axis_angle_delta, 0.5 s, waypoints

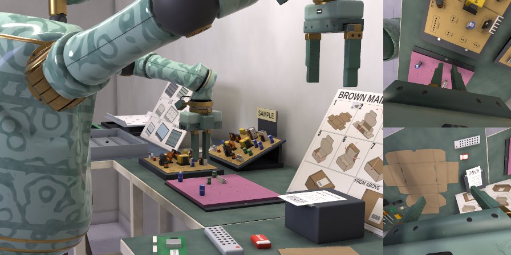R 508 -425 322, 0 0 -100, 0 100 0, 110. L 482 219 75, 0 1 -100, 97 23 0, 20. Base. Camera 26 -1262 374, 28 95 -14, 96 -28 0

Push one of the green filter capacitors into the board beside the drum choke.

right position: 0.0 0.0 0.0
left position: -0.5 -8.8 -2.2; rotation: -0.09 -0.02 1.00 7.3
base: 0.0 0.0 0.0
